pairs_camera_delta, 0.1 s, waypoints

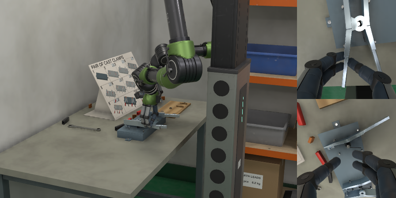R 12 1 2224, 0 96 28, 82 16 -54, 22, tips 0 -20 145, 12 19 146, -12 18 146. L 3 108 2043, -8 98 20, 60 -11 79, 1, tips 0 9 144, 12 -9 146, -12 -9 146. Base. Camera 1549, 0 -96 -28

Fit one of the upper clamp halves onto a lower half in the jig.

R: position x=-1 y=+0 z=+0 rotation rx=+0.1 ry=+0.1 rz=-0.3 grip=+1 thumb thumb_x=+0 thumb_y=+0 thumb_z=+0 index index_x=+0 index_y=+0 index_z=+0 middle middle_x=+0 middle_y=+0 middle_z=+0 | L: position x=-1 y=+5 z=+0 rotation rx=-0.8 ry=-1.0 rz=+3.3 grip=-1 thumb thumb_x=+0 thumb_y=-32 thumb_z=-23 index index_x=+0 index_y=+29 index_z=-17 middle middle_x=+0 middle_y=+28 middle_z=-16 | base forward=+0 left=+0 turn_left=+0.0
